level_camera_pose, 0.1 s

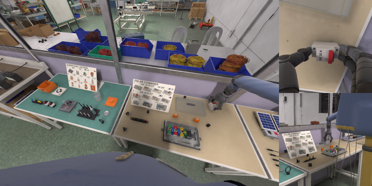R 787 856 541, 1 100 0, 10 0 99, 71, tips 0 -47 176, 15 46 178, -15 46 178. Base. Camera 904, -1 77 64, 100 1 0
R697714385501600500510500599071t500500500i500500500m500500500 B500500500

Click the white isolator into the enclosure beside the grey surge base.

R697714385501600500510500599055t500537490i500471494m500470494
